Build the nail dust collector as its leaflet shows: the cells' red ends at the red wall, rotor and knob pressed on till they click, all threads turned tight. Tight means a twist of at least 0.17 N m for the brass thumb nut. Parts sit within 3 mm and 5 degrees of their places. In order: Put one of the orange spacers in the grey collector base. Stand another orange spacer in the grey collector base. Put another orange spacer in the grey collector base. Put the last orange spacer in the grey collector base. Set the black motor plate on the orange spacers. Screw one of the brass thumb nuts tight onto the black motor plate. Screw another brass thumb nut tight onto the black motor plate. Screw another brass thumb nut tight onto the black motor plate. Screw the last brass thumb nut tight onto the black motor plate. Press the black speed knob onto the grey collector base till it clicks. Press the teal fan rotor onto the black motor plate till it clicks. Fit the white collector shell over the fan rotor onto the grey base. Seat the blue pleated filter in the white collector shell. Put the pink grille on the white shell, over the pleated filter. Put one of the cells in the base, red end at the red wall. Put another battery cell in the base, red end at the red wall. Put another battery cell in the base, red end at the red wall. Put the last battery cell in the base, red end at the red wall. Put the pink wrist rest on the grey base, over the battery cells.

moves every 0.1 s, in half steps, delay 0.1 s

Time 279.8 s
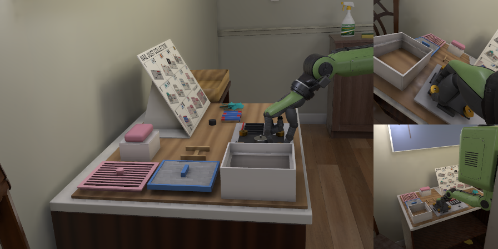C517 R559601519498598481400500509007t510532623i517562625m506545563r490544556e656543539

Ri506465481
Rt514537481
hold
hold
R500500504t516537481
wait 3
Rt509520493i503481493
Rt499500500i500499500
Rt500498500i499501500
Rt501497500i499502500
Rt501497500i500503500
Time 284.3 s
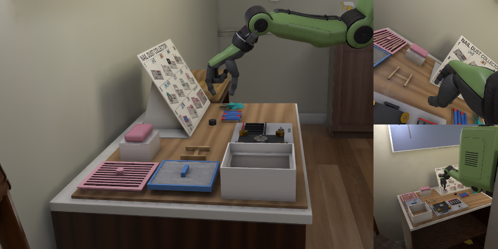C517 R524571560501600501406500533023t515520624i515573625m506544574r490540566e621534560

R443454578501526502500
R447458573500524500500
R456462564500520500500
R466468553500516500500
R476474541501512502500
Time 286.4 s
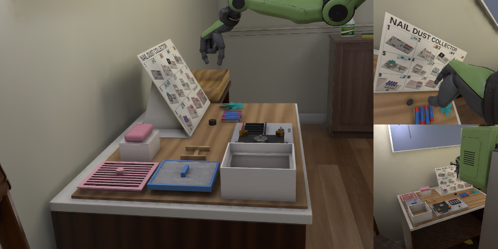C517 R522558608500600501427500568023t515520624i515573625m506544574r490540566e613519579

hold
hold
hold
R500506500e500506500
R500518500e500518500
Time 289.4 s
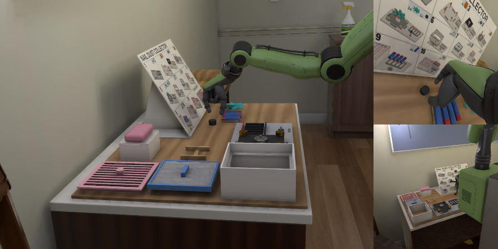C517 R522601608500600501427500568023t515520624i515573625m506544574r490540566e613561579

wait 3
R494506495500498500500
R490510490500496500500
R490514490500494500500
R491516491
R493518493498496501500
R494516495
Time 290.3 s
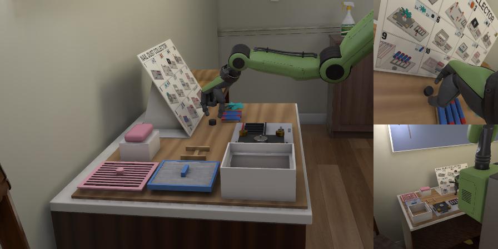C517 R520603606500600500424500565023t515520624i515573625m506544574r490540566e612561577

R496514498500498500500
R500510500
R500512500
R500514500
R500510500
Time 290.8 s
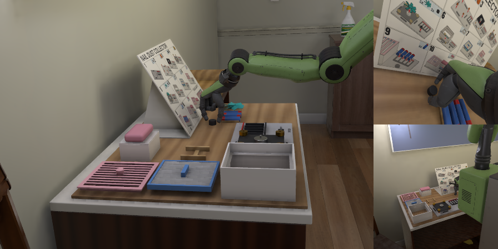C517 R520607606500600500423500564023t515520624i515573625m506544574r490540566e611561576

hold
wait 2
Rt500504500i500496500
hold
Rt500504500i500496500
Rt500503500i500496500
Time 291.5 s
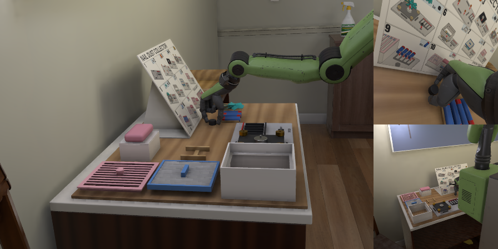C517 R520608606500600500423500564019t515523624i516570625m506544574r490540566e611561576

Rt499503500i499496500
Rt499503500i499496500
Rt500503500i500495500
Rt500503500i500495500
Rt501505499i501494498
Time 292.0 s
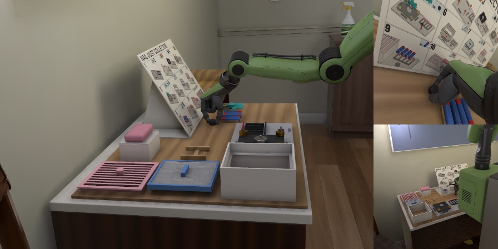C517 R520608606500600500423500564013t515527624i515565626m506544574r490540566e611561576

Rt502516496i503484495m500500497r500500498
Rt503526491i505476490r500500497
Rt503527490i505475489m500500497r500500497
Rt503527490i503474489m500500497r500500497
Rt506526491i495475489m500500497r500500497
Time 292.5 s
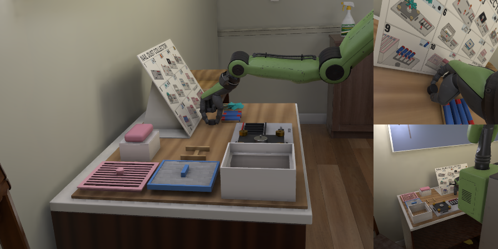C517 R520608606500600500423500564005t511532623i529560624m506544571r490540563e611561576

Rt512523492i493475488m500500497r500500497
Rt513518495i501481493m500500497r500501497
Rt510511497i500488496m500500497r500501497
Rt506511497m500500497r500501497
Rt500512497i501489497m500500497r500501498
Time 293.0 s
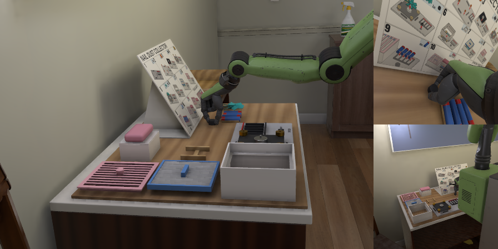C517 R520608606500600500423500564010t520528624i515563625m506544566r490541558e611561576

R499500498500498500500
Rt498513496m500501498r500501499
Rt499514496i502487496
Ri502486496
Rt500514496i502485495
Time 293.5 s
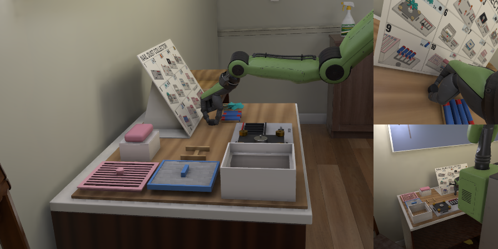C517 R519608605500600500423500564011t517529624i515564625m507545563r490543556e611561576

R500496500t500515496i502484495
R502480499500502500500i503484495
R507462495t501516495i503483494
R529460479503500500500t501517495
R557470462504496499500
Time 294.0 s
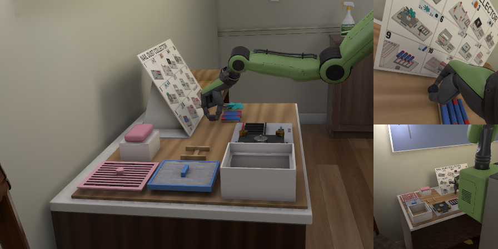C517 R520603605500600500424500564011t516529624i516563625m507545562r490543556e612562576

R577478450503494498500t502519494i503481494
R587478443503494498500t502522492i503479492
R592484440502494499500t502525491i504476491
R592490440500494500500t502527490i505474489
R593496441500492500500
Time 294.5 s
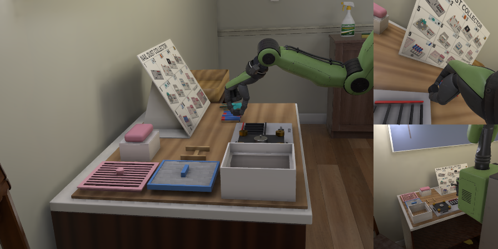C517 R542597591500600504420498560010t516529624i515563625m507545562r490543556e630572578

R594500443499492498500
R591504445497492500500
R583506448497492500500
R570508457496492498500
R557510467496494498500
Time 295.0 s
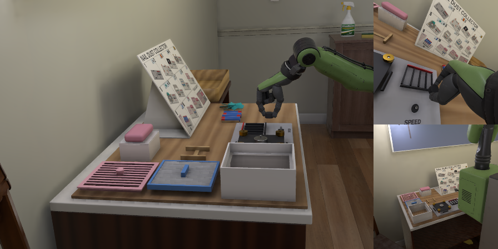C517 R565597578499600503416497555010t515529624i515563625m507545562r490543556e652577578

R540510477
R526508484499496498500t503519494i503481493
R510504490499498498500t502511497i502488497
hold
R499500498
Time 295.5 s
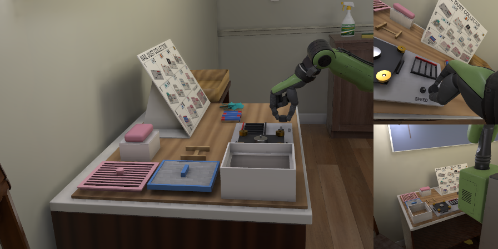C517 R573599574500600501415499552011t516529624i515564625m507545562r490543556e661578577

Ri502487496
hold
hold
hold
R498500497500498500500
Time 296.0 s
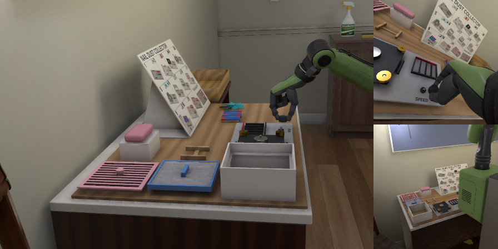C517 R573599574500600501415499552011t515529624i515563625m507545562r490543556e661578577

R497500492502494499500
R496502491503490500500
R495502489503490500500
R496504488502490499500
R495504489502492499500
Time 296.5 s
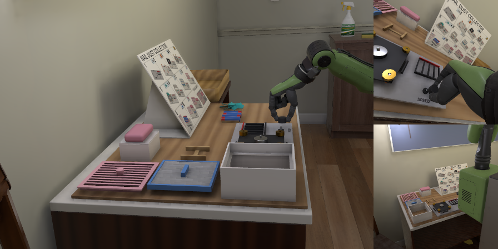C517 R572599572500600502411499546011t516529624i515563625m507545562r490543556e661579575

R495504489502492499500
R495504489502492499500
R496504491501492502500
R498506494
R500508497500498500500
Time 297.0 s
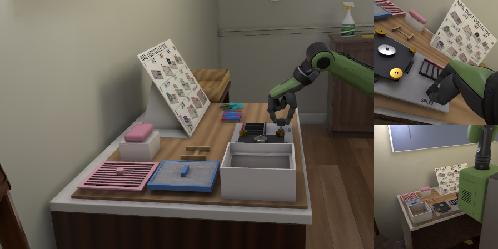C517 R571600569500600504408498540011t516529624i515563625m507545562r490543556e660580572

R500508500
R500508500
R500510500
R500510500500498500500
R502510499
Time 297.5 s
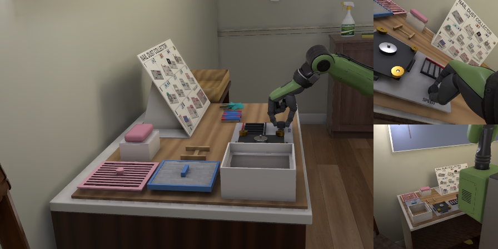C517 R571603569500600503408499539011t515529624i515563625m507545562r490543556e661580572

hold
Rt502513496i502486495
Rt502516495i503483494
Rt502518494i503481493
R500502500t503522492i504477491
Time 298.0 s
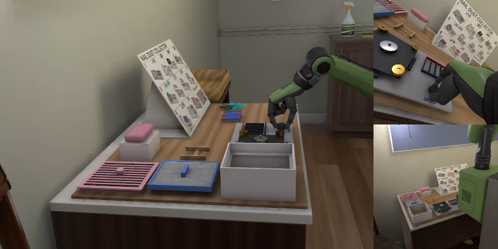C517 R571604569500600503408499538010t515529624i516564625m507545562r490543556e662580571

R500506500t503524491i504474489
R502508499
R502510499t505521493i500477491
R500512497t511522492i494475489
R502512499500498497500t514523492i496474488
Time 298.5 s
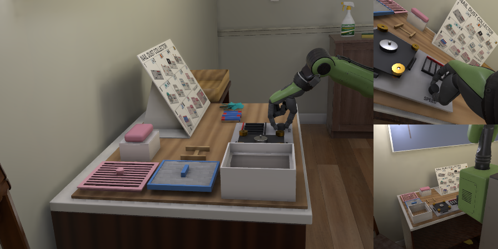C517 R571605569499600503408498538007t509532622i522562625m507545562r490543556e663580571

R501514502i500474488
R502516503t513525490i503475489
Rt509526490i505475490
hold
R503512500
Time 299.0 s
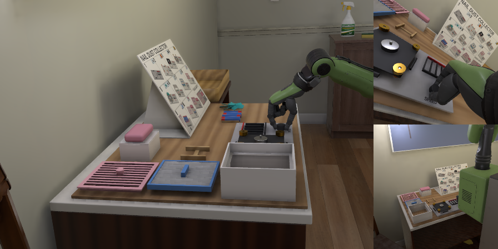C517 R570605569500600504407498537009t517530623i515563625m507545562r490543556e663580571

R503508500499502498500
R503502500
R503498500t505525491
R501496502499502498500
R502496499t502525491
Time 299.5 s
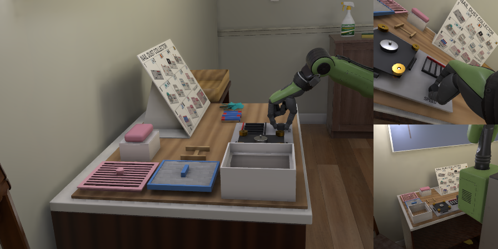C517 R571604569500600503408499538009t519531624i515563625m507545562r490543556e663580571

hold
R502498499500500500500
hold
R500500497
R500504497500498500500
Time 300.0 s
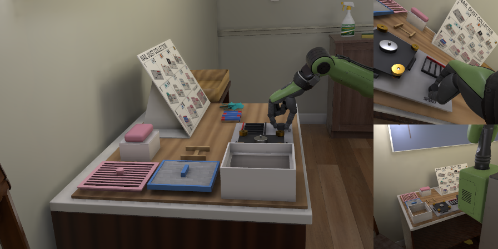C517 R571604569500600503408499539009t519531624i515564625m507545562r490543556e662580571

R500508497t501524491i505473489
R502510499
R500514500
R500516500500498497500
R502518499
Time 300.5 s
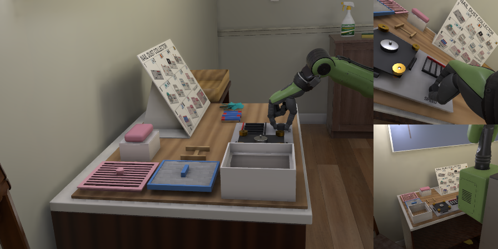C517 R571605569499600503407498538009t518531624i515564625m507545562r490543556e663580571

R501518502t501524491
R501520502499500498500
hold
R503514500
R501508502
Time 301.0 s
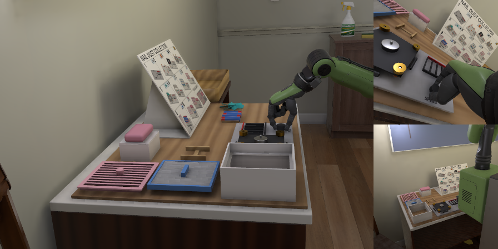C517 R571605569499600504407498537009t517531624i515564625m507545562r490543556e663580571

R501502502499502496500
R503496500
R502492499499502498500
hold
R502494499
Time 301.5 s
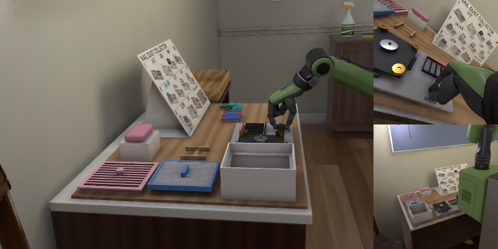C517 R571605569501600503408499538009t517530624i515563625m507545562r490543556e662580571

Rt501525490
hold
Rt501514495i503485495
R502498499t500501500i500498500
Rt500499500i500501500
R502496499500500500500t500498500i499502500
R502494499t500497500i500503500
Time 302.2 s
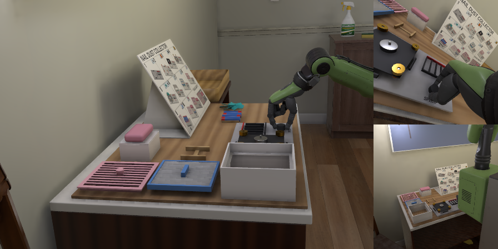C517 R571604569500600503408499538012t517529624i515566626m507545562r490543556e662580571

R500492500t500495500i500504500m500499502r500499502
R499484498t499496500i500504499m500499507r500499505
R499474498500502500500i500502499m500498507r500497506
R500472500500504500500t499499500m500499507r500498506
Rm500500505r500499505
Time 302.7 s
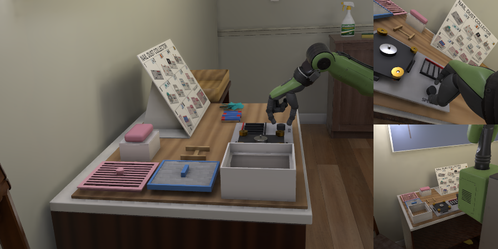C517 R571601569500600504408499539018t516524624i515571625m507544568r490541560e661580572

R500496500r500500504
hold
Rm500500501
Rt500499501i500501501
Rt499492502i499509502
Rt499481502i499520502
Rt500472499i500527499
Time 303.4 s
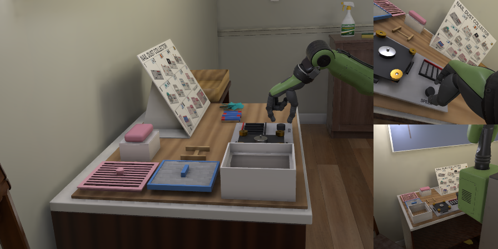C517 R571599569500600504408499540023t515521625i515574626m507543574r490540566e660580572

Rt500473497i501524497
hold
hold
hold
hold
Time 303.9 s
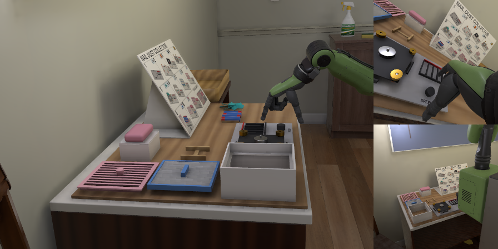C517 R571599569500600504408499540071t515488623i515605624m507543574r490540566e660580572

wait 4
R494496519502506499500t500510501i500490501
R484492540503514500500t501516501i500484500
R476490559506522501500t500514499i500485496
R470492572506526501500t500510493i500486486
R466496588506530501500t500511486i501488484
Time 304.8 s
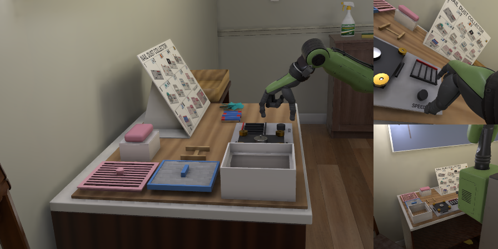C517 R569598575501600505411498546052t515500624i515591625m507543574r490540566e656578577

R462500598504534499500t501510485i501491489
R460502602504534499500t500505491i500497495
R461504604504534499500t500504496i500502500
R464504604503534500500t500506498i500497499r500500499
R466504605502532503500t500503498i500499500r500501500
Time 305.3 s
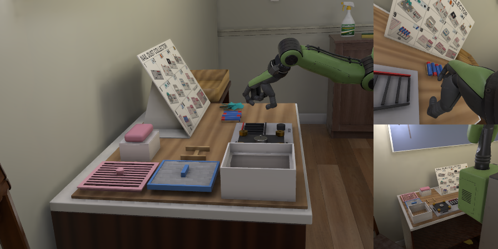C517 R558598601504600508431497572030t516515608i516577608m507543574r490540566e645571588

R467502606502532503500t500503499i501495498
R470502607501532502500t500499500i500501500r500500501
R473502607500532503500
R476500608498530504500
R481500604498528504500
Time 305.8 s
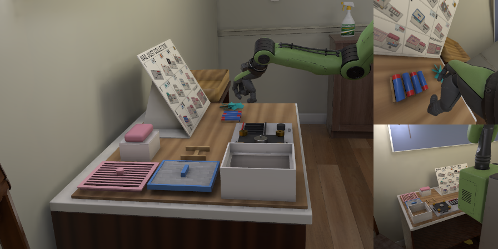C517 R549600629505600507455496589026t516518607i516575607m507543574r490540566e632562594

R485498596496526505500
R492498582496522505500
R496500564496516505500
R500500544498510504500
R501498529500508503500
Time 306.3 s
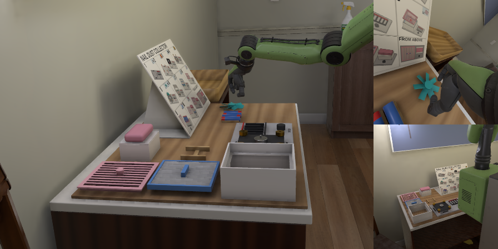C517 R545600652502600502476499597027t516518607i516576607m507543574r490540566e619551597

R500498514
hold
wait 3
R502500499500500500500
hold
hold
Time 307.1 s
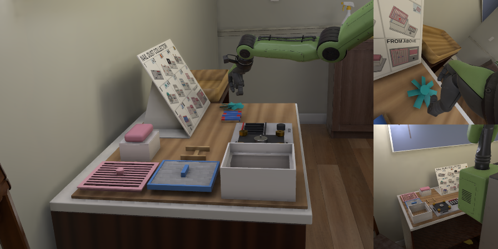C517 R545600655501600501479499598027t516518607i516576607m507543574r490540566e617549598

hold
R492506499500494500500
R484514499500490500500
R484520499498490501500
R487522499498492501500
R492524499498492501500
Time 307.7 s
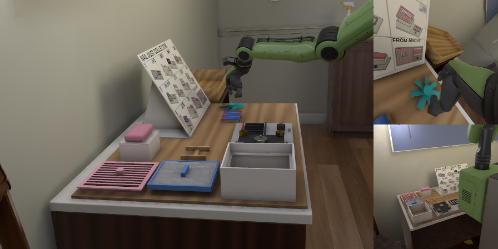C517 R543602655501600501474500597027t516518607i516576607m507543574r490540566e615549597

R494524499
R497518500500496503500
R497512500
R500516500500496500500
R500518500500496500500
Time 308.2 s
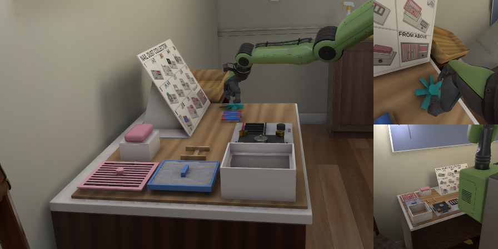C517 R541608655500600500470500595027t516518607i516576607m507543574r490540566e614548596

R500514500
hold
hold
hold
Rt501505499i501495500
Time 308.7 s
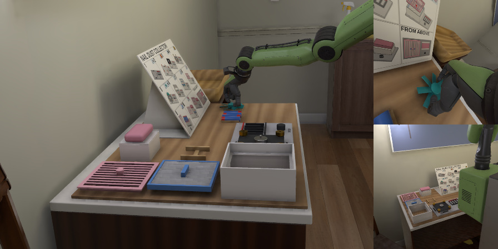C517 R541610655500600500468500595027t516518607i516576607m507543574r490540566e613548595

hold
Ri501495500
Rt500502500i500495500
Ri500495500
Rt500498500i500495500
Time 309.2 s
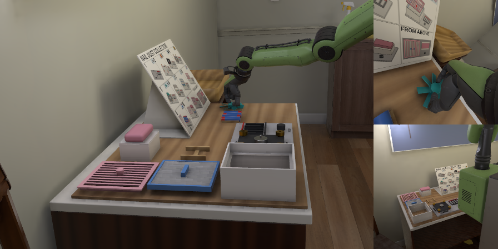C517 R541610655500600500468500595018t517523606i517568608m507543574r490540566e613548595

Rt500496500i501495500
Ri501495500
Rt500502500i500499500r500500499
Rt500506499i500499498m500500498r500500497
Rt500508499i500498498m500500497
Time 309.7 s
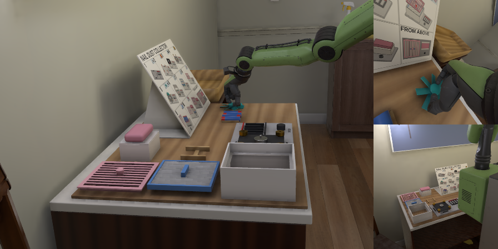C517 R541610655500600500468500595016t517522606i518563608m507543574r490540566e613548595

Ri501496498m500500497r500500497
Rt500506499i501493498m500500497r500500497
Rt500505498i501492497m500500497r500500497
Rm500500497r500500497
Ri501493497m500500497r500500497
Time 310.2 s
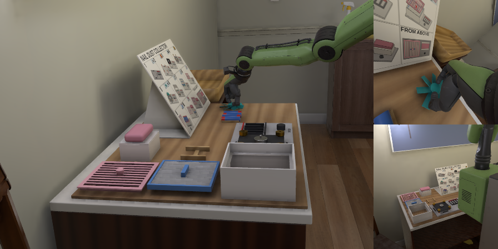C517 R541610655500600500468500595014t517526607i517565608m507543569r490540561e613548595

hold
R499492498m500500497r500501498
R499472496502504499500
R496458481502498496500
R489458454505486494500m500501498r500501499
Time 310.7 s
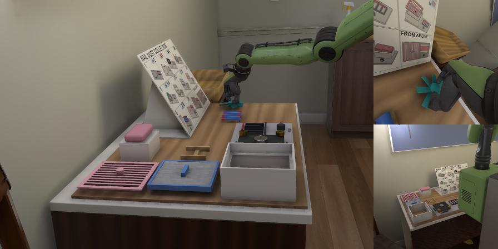C517 R541606655500600501469500595014t517526607i517565608m507543564r490541557e614549595

R483466424507474493500
R485474403504470492500
R488480393503468493500m500501500r500501499
R492486388502468496500
R496490387500466497500
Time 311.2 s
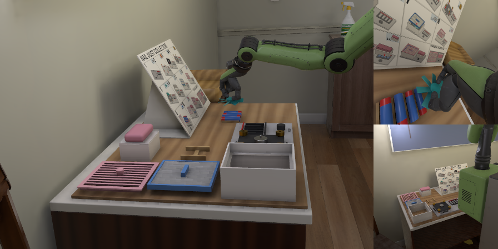C517 R538599633505600506447497585014t517526607i517565608m507545563r490543556e620557592

R500492385500466497500
R501492387499466498500
R502492386499466498500
R505492386496466498500
R508492387496466498500
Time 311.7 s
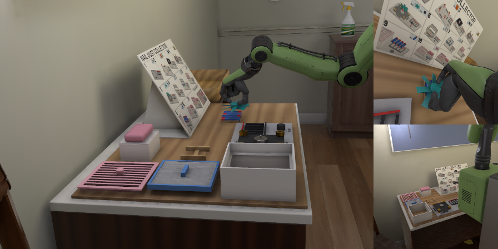C517 R539596604505600508424498565014t517526607i517565608m507545563r490543556e627567584

R511492387497466500500
R511490387496466501500
R512490386494466499500
R513490388494464499500
R516490388496464501500
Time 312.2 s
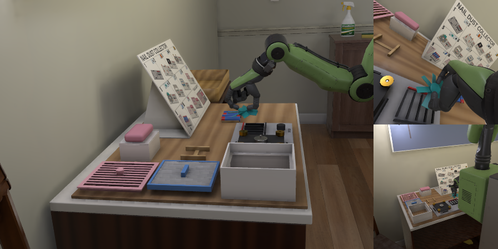C517 R543593575503600506407500538014t517526607i517565608m507545563r490543556e631575570

R516492388494464502500
R517494392493464500500
R518500397494466499500
R517504410494470499500
R516508425496476501500
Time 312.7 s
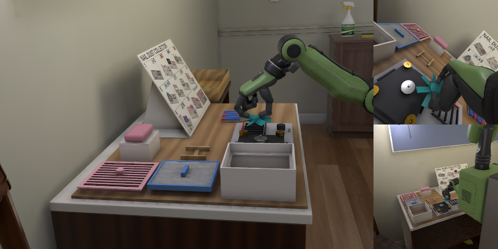C517 R547592547500600503400500506014t517526607i517565608m507545563r490543556e634580550

R512508445496482501500
R508506463497488500500
R504502478497492500500
R502502489
Rt498504497
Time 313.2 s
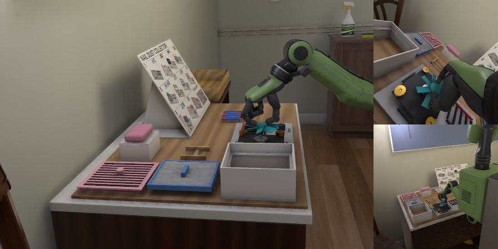C517 R550593536500600500400500494014t517526607i517565608m507545563r490543556e636582540

hold
hold
hold
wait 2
R499500498
R497504495
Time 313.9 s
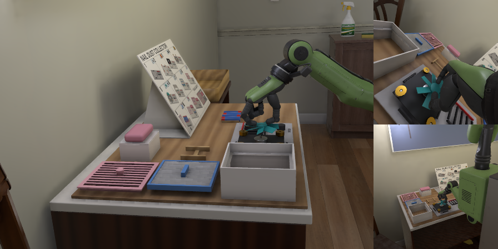C517 R550594536500600500400500494014t516526607i517565608m507545563r490543556e636582539

R495508493498498501500
R495510493
R498510494500498500500
R498510497
R499508498
